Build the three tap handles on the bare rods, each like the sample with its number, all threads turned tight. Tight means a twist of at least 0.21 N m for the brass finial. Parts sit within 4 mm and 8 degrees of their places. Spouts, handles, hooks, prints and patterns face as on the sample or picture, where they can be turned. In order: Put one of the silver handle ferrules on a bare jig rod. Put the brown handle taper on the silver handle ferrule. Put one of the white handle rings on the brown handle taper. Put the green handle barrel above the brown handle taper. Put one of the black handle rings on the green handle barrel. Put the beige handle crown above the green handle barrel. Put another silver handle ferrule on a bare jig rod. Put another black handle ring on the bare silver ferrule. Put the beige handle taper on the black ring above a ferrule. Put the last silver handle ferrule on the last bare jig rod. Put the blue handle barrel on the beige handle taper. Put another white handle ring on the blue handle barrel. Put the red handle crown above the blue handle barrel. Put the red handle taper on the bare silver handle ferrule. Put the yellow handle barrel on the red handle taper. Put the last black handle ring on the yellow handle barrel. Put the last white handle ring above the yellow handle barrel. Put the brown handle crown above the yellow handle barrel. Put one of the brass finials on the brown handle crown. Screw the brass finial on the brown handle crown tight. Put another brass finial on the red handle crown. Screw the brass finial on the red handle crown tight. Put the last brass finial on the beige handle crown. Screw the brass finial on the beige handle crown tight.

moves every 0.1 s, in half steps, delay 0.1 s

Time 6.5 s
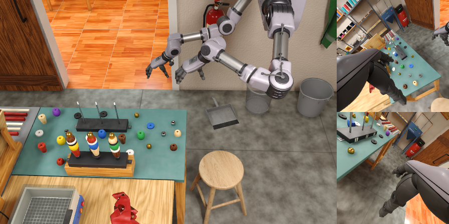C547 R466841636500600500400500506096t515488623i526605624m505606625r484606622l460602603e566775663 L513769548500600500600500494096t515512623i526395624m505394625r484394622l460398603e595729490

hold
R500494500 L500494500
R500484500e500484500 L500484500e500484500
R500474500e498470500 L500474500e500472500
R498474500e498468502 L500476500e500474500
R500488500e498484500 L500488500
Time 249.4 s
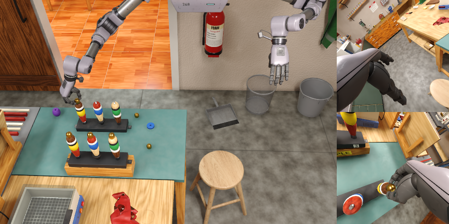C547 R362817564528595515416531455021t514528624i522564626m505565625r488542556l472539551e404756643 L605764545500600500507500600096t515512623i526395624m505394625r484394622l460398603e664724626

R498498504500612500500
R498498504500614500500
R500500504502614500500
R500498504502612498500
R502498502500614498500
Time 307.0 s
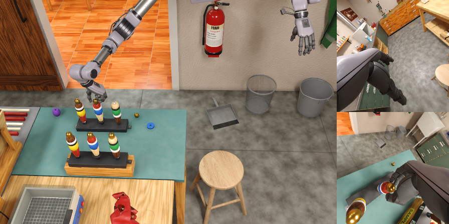C547 R387817563471595488587531537032t515523624i523571625m505571625r489540566l473538559e430746617 L647764596500600500480500598096t515512623i526395624m505394625r484394622l460398603e682724690

R500500500500500500500
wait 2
R498500500500498500500t500502500i500497500m500497500
R498500500500496500500t500504500i500495500m500495500
Ri499495500m500495500
Rt500504500i500499500m500495500
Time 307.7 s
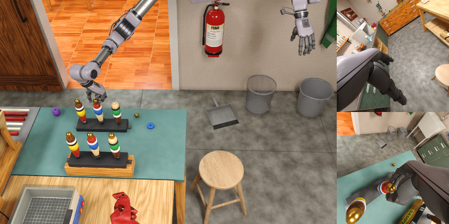C547 R387817563471595487587531539029t515525624i522569626m505569625r489540566l473538559e430746617 L647764596500600500480500598096t515512623i526395624m505394625r484394622l460398603e682724690

Rt500503501m500500499
Rt500503501
R500500500500506500500t501503499i500495499m500497499
R500500500500514500500t501510497i499491498m500492498r500500498l500500498
R502500498500532500500t501513495i499490497m500490497r500500497
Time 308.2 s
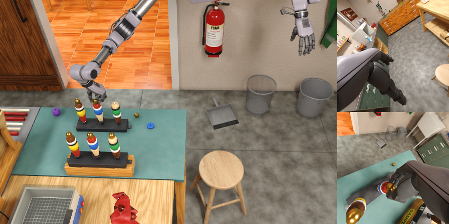C547 R387817563471595488588531536024t515528625i522567626m505567625r489540566l473538559e430746617 L647764596500600500480500598096t515512623i526395624m505394625r484394622l460398603e682724690

R502498496500552502500i499492498m500492498l500500497
R500498494498580502500t502514496i499492498m500491498r500500497
R500498492498602500500t503515495i499492498m500491497r500500497l500500498
R500498492498612500500t502515496l500500498
R497498490498616500500t502518495i499491498m500491497r500500497l500500498
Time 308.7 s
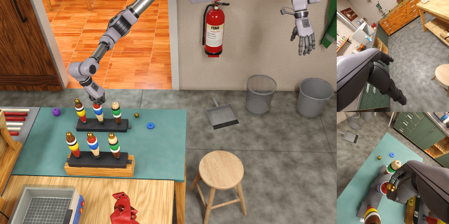C547 R388817563469595510591532472022t515528624i522566625m505565625r489540561l473538556e425745624 L647764596500600500480500598096t515512623i526395624m505394625r484394622l460398603e682724690

R495498490498614500500t502520494i499490497m500490496l500501498
R496498492498614500500t503521493r500501497l500501498
R494498492498614500500i499490497m500490496l500501498
R494498494498612500500r500501498l500501498
R494498494498610500500
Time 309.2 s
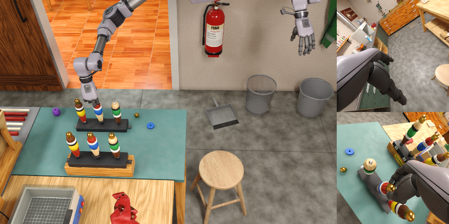C547 R387817563493595531519532407021t514528624i522565625m505564625r488541557l473539552e416740640 L647764596500600500480500598096t515512623i526395624m505394625r484394622l460398603e682724690

R494498496500608500500
R494498496500612500500r500501499l500501499
R492498498500614500500
R492498500500616500500
R494498502500616502500
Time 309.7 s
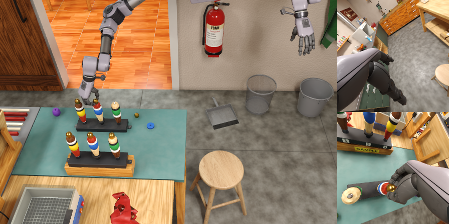C547 R387818563524595521430532437021t513528624i522564625m505564625r488542556l472540551e415741645 L647764596500600500480500598096t515512623i526395624m505394625r484394622l460398603e682724690

R494498502500616502500
R496498504500614500500
R496498504500616500500
R498498504500616500500t506523493i499492498
R500498504502618500500
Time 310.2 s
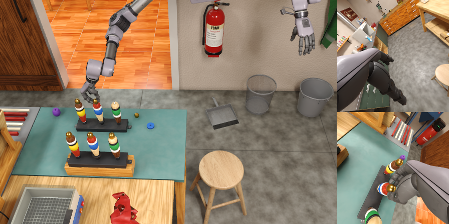C547 R386818563529595489410531532021t512528624i522563625m505564625r488543556l472540551e422750640 L647764596500600500480500598096t515512623i526395624m505394625r484394622l460398603e682724690

R502498504502616500500
R504498504500616500500
R504498502500614500500
R504498502502594498500t508522493m500489496
R504498500500570498500
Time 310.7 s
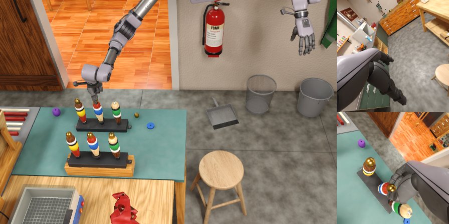C547 R387818564504595469484531593021t512529624i522564625m505565626r488543556l472540551e429753626 L647764596500600500480500598096t515512623i526395624m505394625r484394622l460398603e682724690

R502498500500542498500
hold
R498498498500504500500
hold
hold
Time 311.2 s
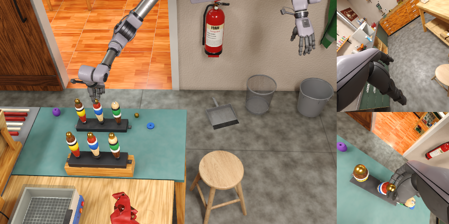C547 R387817564497595469508532595021t515529624i522565626m505565626r488543556l472540551e431751622 L647764596500600500480500598096t515512623i526395624m505394625r484394622l460398603e682724690

R496498500500496500500t504518494i499491497m500490496
R496498500500492500500t502507498i500496499m500496498
R496498498500482498500t500499500i500501500m500501500
R494498498500470498500
R494498498500448500500t500499500m500501500
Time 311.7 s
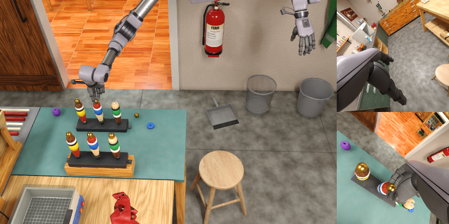C547 R387817564500595468499532595024t515528624i522567626m505566626r488543556l472540551e431752622 L647764596500600500480500598096t515512623i526395624m505394625r484394622l460398603e682724690

R496500498500426500500t500499500i500501500m500501500
R496500496502408500500t500498500i500502500m500501500
R496500494502398500500t500495500i500505500m500504500r500499502l500499502
R498502494500392500500m500504499r500499505l500499504
R500502494500390500500t500497500i500502500m500502499r500497506l500499504
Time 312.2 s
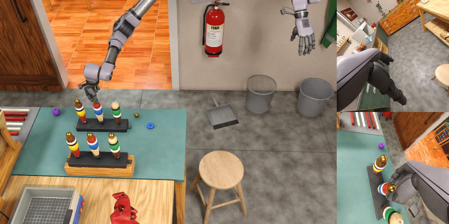C547 R386817563522595478432531567031t515524624i523570626m505570626r488542557l472540552e427753630 L647764596500600500480500598096t515512623i526395624m505394625r484394622l460398603e682724690

R500500494500390498500r500498506l500499505
R502500494500392498500r500499505l500499504
R502500494500388500500r500500504l500499504
R504500494500392500500
R504500494500394498500
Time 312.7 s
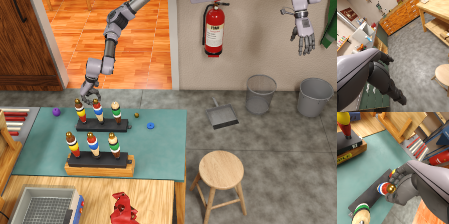C547 R387817562530595509408531475034t515522624i523571626m505571625r489540565l473538558e419747642 L647764596500600500480500598096t515512623i526395624m505394625r484394622l460398603e682724690

R504500496500390498500
R504500498498390500500
R504498498498392500500
R506500500500390498500
R506498500500390498500
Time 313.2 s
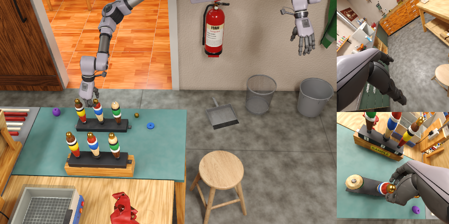C547 R387817562508595530473531409034t515522624i523571626m505571625r489540566l473538559e414739645 L647764596500600500480500598096t515512623i526395624m505394625r484394622l460398603e682724690

R506500502500390500500
R504500504500390500500
R504500504502390500500
R504500506500388500500
R504500506500390500500
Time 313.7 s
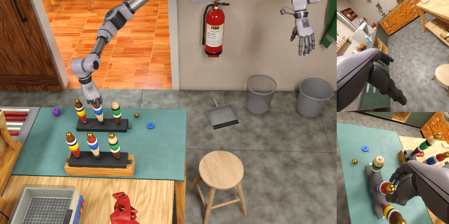C547 R388817563478595523565531430034t515522624i523571626m505571625r489540566l473538559e418742635 L647764596500600500480500598096t515512623i526395624m505394625r484394622l460398603e682724690

R500500508502388502500
R500500506502388502500
R498500508502392500500
R498500506502414500500
R498500504502438502500
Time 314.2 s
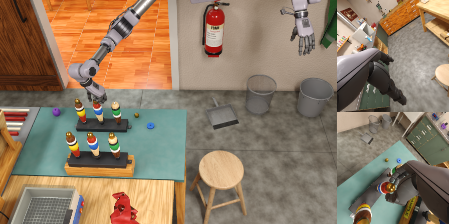C547 R388817563470595493593531518034t515522624i523571626m505571625r489540566l473538559e427745620 L647764596500600500480500598096t515512623i526395624m505394625r484394622l460398603e682724690

R498500504502466502500
R498500502
hold
hold
R500500500500498500500t500501500i500497499m500499500
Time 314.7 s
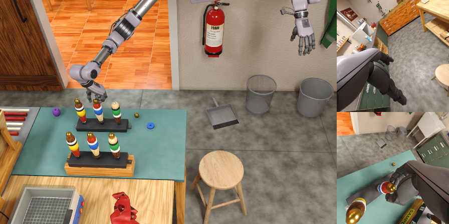C547 R387817564471595488587531537034t515522624i523571626m505571625r489540566l473538559e430746617 L647764596500600500480500598096t515512623i526395624m505394625r484394622l460398603e682724690

Rt500504500i499494499m500496500
R500500500500498502500i499494500
Rt500504500m500496500
R498500500500500500500t500504500i500502500m500495500
hold
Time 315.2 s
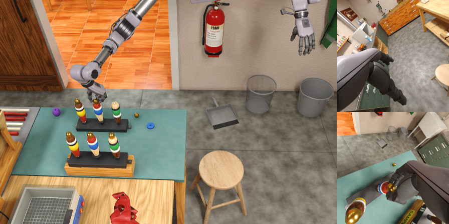C547 R387817564471595487587532539025t515527624i522567626m505567625r489540566l473538559e430746618 L647764596500600500480500598096t515512623i526395624m505394625r484394622l460398603e682724690

R500500500500506500500t500504500m500501500
R500500500500514500500t500502500i500497500m500498499
R500500498500532500500t501510497i499492499m500494498r500501498l500500499
R502500496500552500500t502517494i499489497m500489496r500500497l500500497
R502500496500580500500i499491497
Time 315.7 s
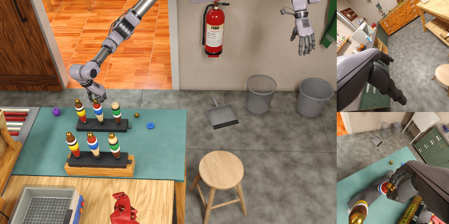C547 R387817563469595493592532523023t515529624i522567625m505566625r489540565l473538559e429746618 L647764596500600500480500598096t515512623i526395624m505394625r484394622l460398603e682724690

R500500494498602500500t502514496i499493498m500492497r500500497
R500500492498612500500r500500497l500500498
R500500492500614500500t502516495i499492498m500491497l500500498
R498500492500616500500t503519494i499491498m500490496r500500497l500500498
R496500492498614500500t503520494l500501498
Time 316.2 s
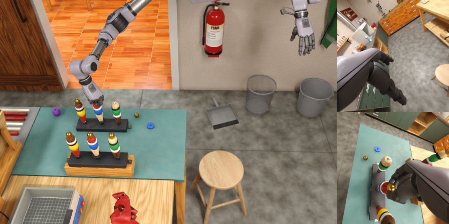C547 R388818563476595522571532437022t515529624i522566625m505566625r489540560l473538555e421744631 L647764596500600500480500598096t515512623i526395624m505394625r484394622l460398603e682724690

R496498492498614500500r500501497l500501498
R496498494498610500500l500501498
R494500494498610500500
R494500496498610500500t503521493r500501499l500501498
R494498496500612502500
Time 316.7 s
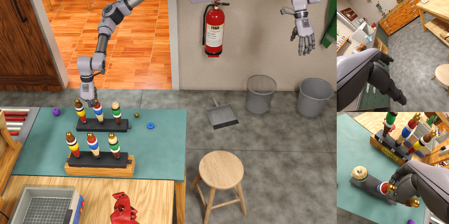C547 R387818563507595531481532407022t514528624i522565625m505565625r488541557l472539552e414739643 L647764596500600500480500598096t515512623i526395624m505394625r484394622l460398603e682724690

R494498498500614502500
R494500500498614500500r500501499
R494500500500616500500
R494498502500614500500
R496498504500616502500
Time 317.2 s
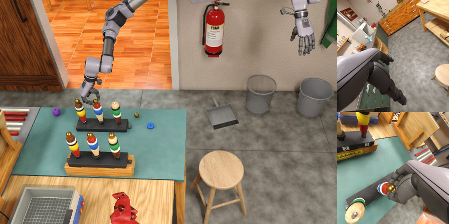C547 R387818563530595510410532471021t513528624i522564625m505565625r488543556l472540551e417745644 L647764596500600500480500598096t515512623i526395624m505394625r484394622l460398603e682724690

R496498504502618502500
R498498504502616500500t506522493
R500498504500614500500
R500498504500614500500
R502498504502616500500
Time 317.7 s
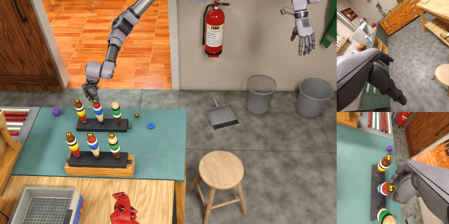C547 R386818563522595477432532566021t513528624i522564625m505565625r488543556l472540551e425753634 L647764596500600500480500598096t515512623i526395624m505394625r484394622l460398603e682724690

R504498502502614500500t507521493
R504500502502596500500
R502500502500572500500
R500498500500540498500
hold
